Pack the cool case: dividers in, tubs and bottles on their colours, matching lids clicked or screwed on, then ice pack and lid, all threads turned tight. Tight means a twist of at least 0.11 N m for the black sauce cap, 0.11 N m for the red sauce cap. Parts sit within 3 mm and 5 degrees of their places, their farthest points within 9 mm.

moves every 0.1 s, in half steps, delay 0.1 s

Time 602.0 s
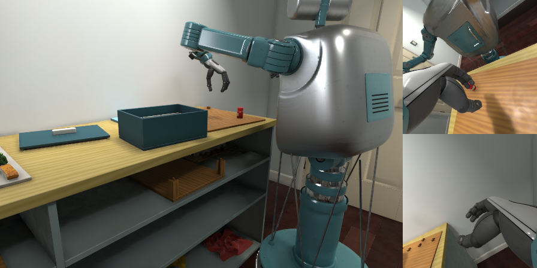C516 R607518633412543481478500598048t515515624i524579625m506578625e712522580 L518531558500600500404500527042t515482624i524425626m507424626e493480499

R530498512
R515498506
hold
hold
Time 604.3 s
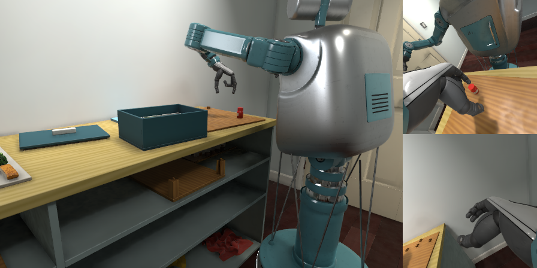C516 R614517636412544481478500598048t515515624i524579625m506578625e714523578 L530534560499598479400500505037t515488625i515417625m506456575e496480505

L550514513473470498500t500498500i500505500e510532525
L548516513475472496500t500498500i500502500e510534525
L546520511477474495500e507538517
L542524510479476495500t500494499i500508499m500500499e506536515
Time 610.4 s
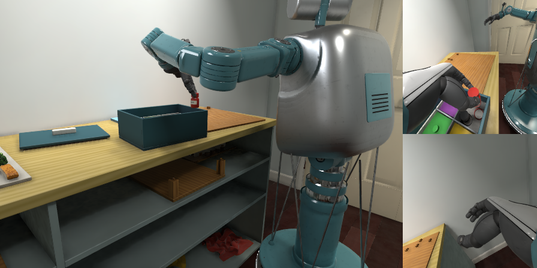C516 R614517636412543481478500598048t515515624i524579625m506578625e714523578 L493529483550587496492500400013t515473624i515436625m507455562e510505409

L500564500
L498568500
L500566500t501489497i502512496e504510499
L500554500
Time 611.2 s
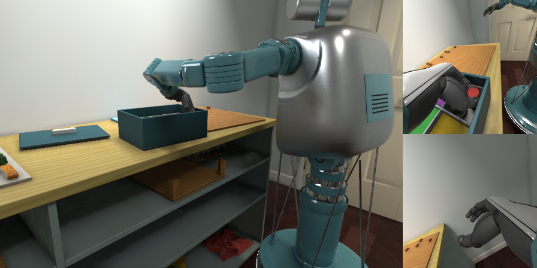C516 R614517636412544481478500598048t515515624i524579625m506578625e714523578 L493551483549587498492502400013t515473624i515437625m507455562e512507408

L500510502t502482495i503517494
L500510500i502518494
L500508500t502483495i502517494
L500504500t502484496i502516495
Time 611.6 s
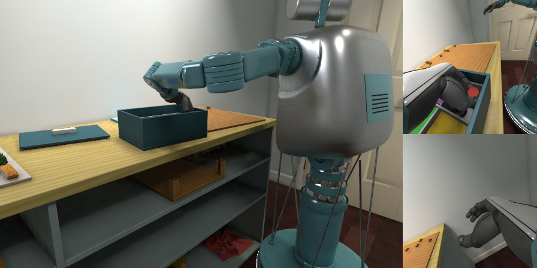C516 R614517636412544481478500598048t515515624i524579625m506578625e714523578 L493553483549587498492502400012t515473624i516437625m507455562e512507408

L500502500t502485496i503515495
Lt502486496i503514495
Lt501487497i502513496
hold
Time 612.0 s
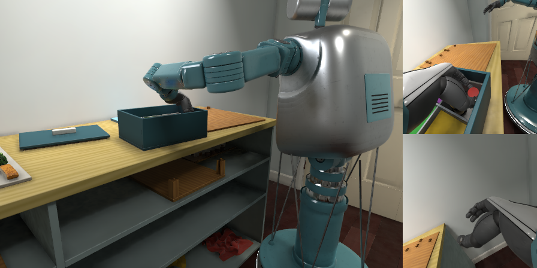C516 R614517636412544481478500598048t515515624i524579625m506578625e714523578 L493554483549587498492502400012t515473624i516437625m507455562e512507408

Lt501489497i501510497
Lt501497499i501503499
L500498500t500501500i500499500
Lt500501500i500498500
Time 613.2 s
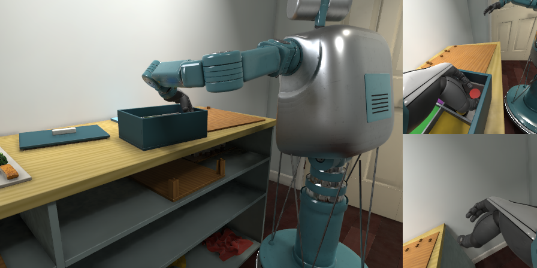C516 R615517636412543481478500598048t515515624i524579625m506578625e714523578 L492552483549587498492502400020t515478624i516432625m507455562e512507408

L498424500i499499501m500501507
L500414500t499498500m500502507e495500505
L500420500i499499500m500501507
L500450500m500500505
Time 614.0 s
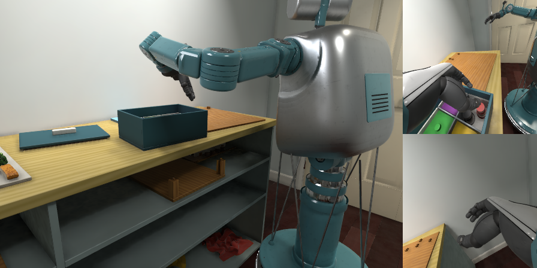C516 R614517636412543481478500598048t515515624i524579625m506578625e714523578 L491531483549587498492502400019t515477624i515429625m507457573e510506410

hold
Lt500501501
Lt500505502i501494502m499499506
Lt500516502i502484502m498493526
Lt500526500i505473500m497468545
Lt500528497i506473497m497446541
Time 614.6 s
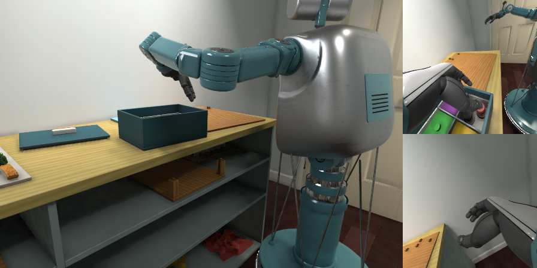C516 R614517636412543481478500598048t515515624i524579625m506578625e714523578 L491532483549587498492502400037t515487626i517417627m506454593e510506410

Lt500520497i506482497m501447523
Li504492498m503470505
Lm503486500
hold
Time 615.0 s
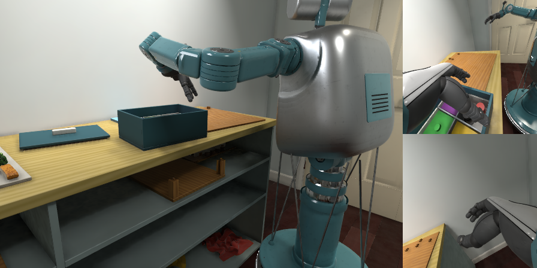C516 R614517636412543481478500598048t515515624i524579625m506578625e714523578 L491532483549587498492502400096t515512623i523395624m505398625e510506410

hold
hold
L494500503500494500500t500491501i500504500m500505500
L487500508500488502500t500485501i500509500m500511500
L482502513501480504500t500485501i500509500m500512500
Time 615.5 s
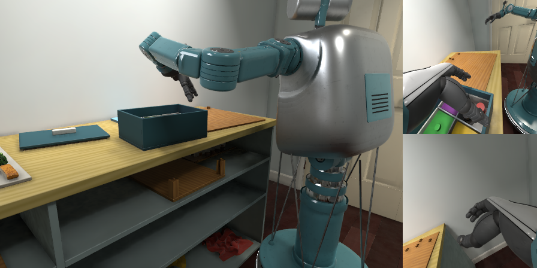C516 R614517636412543481478500598048t515515624i524579625m506578625e714523578 L491531483549587498494502400096t515510624i523399626m506395625e510506409

L476502518501472506500t500488500i501506499m500512500
L473502522499466508500t500487500i501508499m500512500
L469502525499464508500t500487500i500509500m500512500
L470502527499462508500t500488500i500510500m500512500
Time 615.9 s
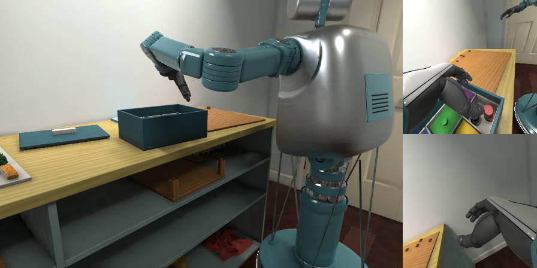C516 R614517636412543481478500598048t515515624i524579625m506578625e714523578 L486532486546589506509502400070t515494624i524409626m506409625e511506408

L470502527499462508500t500490500i500511500m500512500e506502497
L470502527499462508500t500491500i500511500m500512500e506506497
L468502527497462509500t500498500i500511500m500505500
L469502525497462509500t500498500i500506500m500505500
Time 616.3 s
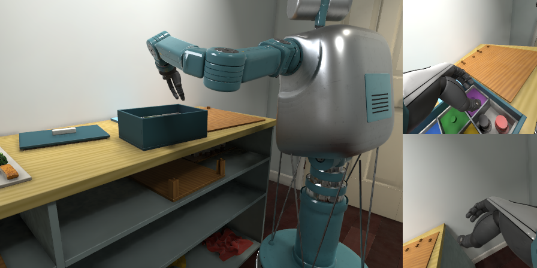C516 R614517636412543481478500598048t515515624i524579625m506578625e714523578 L479532493536592517538502408038t515478625i524424626m506427626e512506408

L470502527497462509500i500502499m500502499
L470502529497462509500t501491498i499503499m500506498
L470502529495464507500t500499500i500502500m500501500
L470502527495462507500t501494499i500505500m500503500
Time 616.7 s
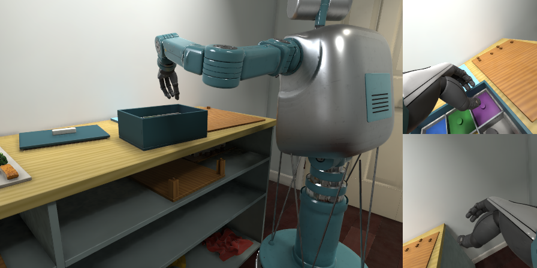C516 R614517636412543481478500598048t515515624i524579625m506578625e714523578 L472533499525594523562503422028t515474624i524431625m506432625e511503408

L470502529495462507500t500502501i501500500m500498501
L470504527495462505500i500499500
L468506529495462505500
L468506529495462505500t500502500
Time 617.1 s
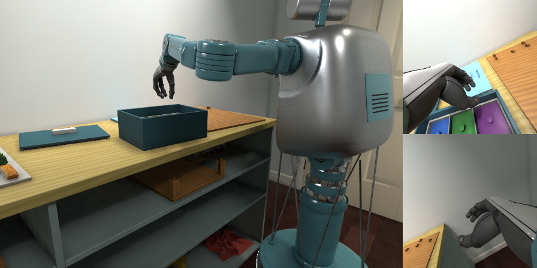C516 R614517636412543481478500598048t515515624i524579625m506578625e714523578 L466534504516596525578503438024t515472624i524433625m506433625e506500412

L468506529493462505500
L468506529492462503500
L468506529492460503500
L468508529492460503500
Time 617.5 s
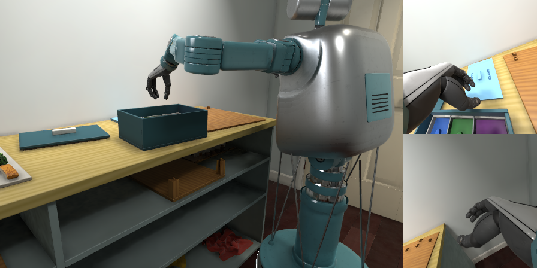C516 R614517636412544481478500598048t515515624i524579625m506578625e714523578 L458535511506597523593503464028t515475624i524432625m506431625e499497421

L470508529492462503500
L468510529492462503500
L468512531492462501500
L468512531492462501500
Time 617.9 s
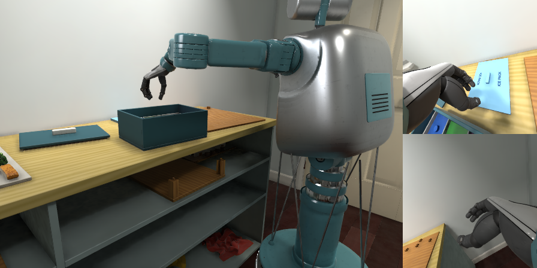C516 R614517636412544481478500598048t515515624i524579625m506578625e714523578 L452537516499598519599504488028t515475624i524432625m506431625e491495434

L468512531492462501500e473484579
L468514529492462501500
L466512529492464499500
L468516529492464499500
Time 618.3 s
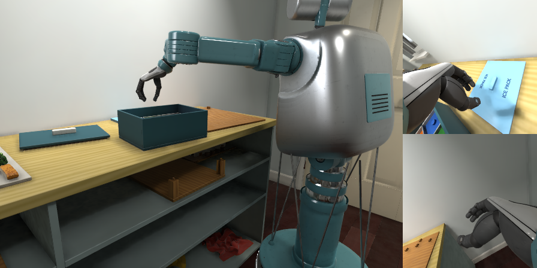C516 R614517636412544481478500598048t515515624i524579625m506578625e714523578 L444540523494599511598504519028t515475624i524432625m506431625e485492450

L468518531492462499500
L468520531491462497500
L466522531493464497500
L468522527493466497500
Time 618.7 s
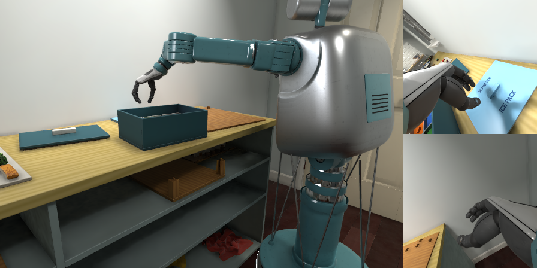C516 R614517636412544481478500598048t515515624i524579625m506578625e714523578 L438543529493600504591505542028t515475624i524432625m506431625e483492469

L471526525493468497500
L477530520496474499500
L482534515498480500500
L487530508498488500500
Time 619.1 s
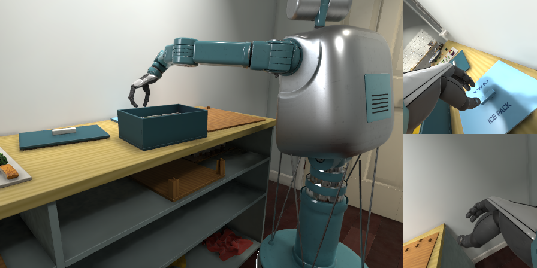C516 R614517636412544481478500598048t515515624i524579625m506578625e714523578 L432549535496600498577505563028t515475624i524432625m506431625e486495486

L495524505
L498514500
hold
hold
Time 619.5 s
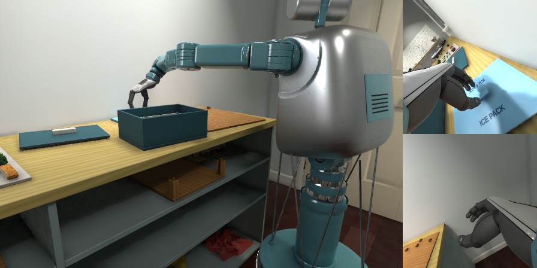C516 R614517636412544481478500598048t515515624i524579625m506578625e714523578 L430554536496600496574505568028t515475624i524432625m506431625e488498492

hold
L500520500
L500538498
L498540498
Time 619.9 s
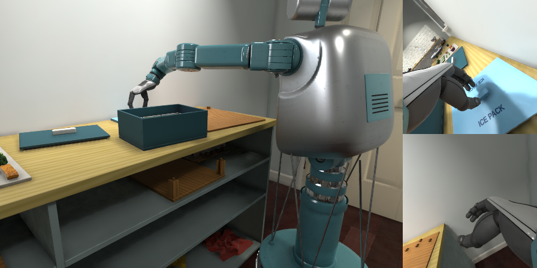C516 R615517636412543481478500598048t515515624i524579625m506578625e714523578 L430557535496600496574505567028t515475624i524432625m506431625e488498492

L498530500t500497500i500502500m500503500
L500518500t500491500i500508500m500508500e503502504
L500510500t500495499i500503500m500502499
Lt502479493i499510497m500510496
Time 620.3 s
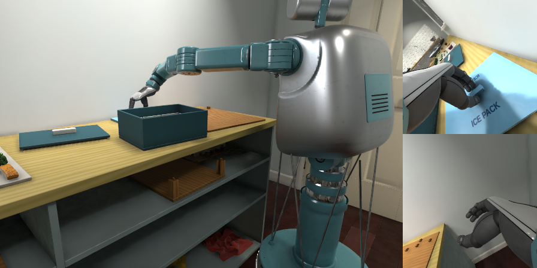C516 R614517636412543481478500598048t515515624i524579625m506578625e714523578 L430562535496600496574505567018t515470624i524437625m506436625e488501493

L500502500t500497500i500504500m500504500
Lt500505502i500500501m500499502
Lt501486494i499508497m500506497
Lt504465482i497517492m499516491
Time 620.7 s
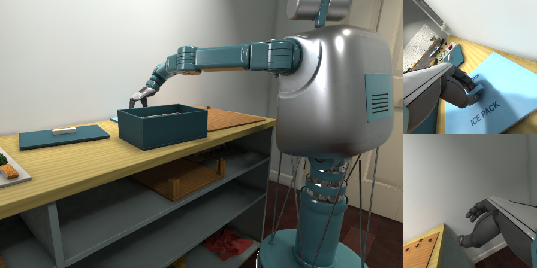C516 R615517636412543481478500598048t515515624i524579625m506578625e714523578 L430562535496600496574505567014t515467624i524439626m506438625e488501493

L500498500t507456473i496522489m499521488
L500484500t507458473i496523489
L500468500t507456472i495525489m500523488
L502450498502502500500t507457473i494524489m501522488
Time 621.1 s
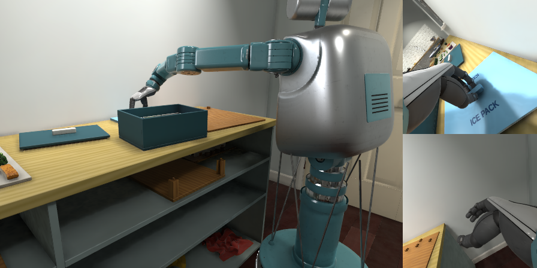C516 R614517636412544481478500598048t515515624i524579625m506578625e714523578 L430562535496600496574505567008t516464623i525441624m503440624e488501493

L503434493500504500500t506459475m501521489
L508422487500510500500t504462478i496522490m500518490
L513414482500514500500t503466483i495518492m498516492
L517420475500520500500t503471486i496515494m498513493
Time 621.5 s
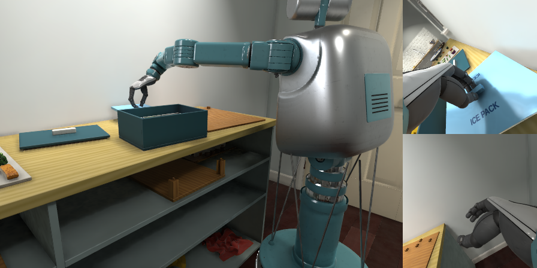C516 R614517636412544481478500598048t515515624i524579625m506578625e714523578 L430550534496600497576505565008t516464623i525441625m508440625e486495487

L518432471500522500500t503474488i498514494m499512494e491464437
L520450469500524500500t502476490i498513495m500511495
L520462471500524498500t502477490
L520474471500524498500m499510495
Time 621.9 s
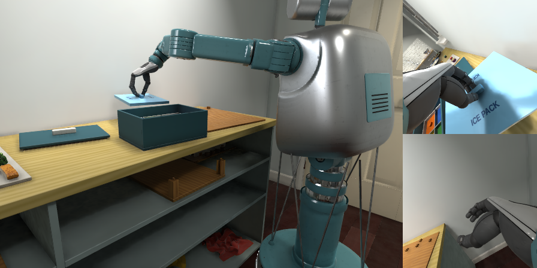C516 R614517636412543480478500598048t515515624i524579625m506578625e714523578 L434536528495600498585505552009t516465623i524441625m506440625e484488474

L518478471500522500500t502476490m499511495
L520482469500522500500t503473488i498514494m499512494
L520484471500524500500t503471486i498516493m500513493
L520488471500524500500t503469486i497517493m500515493
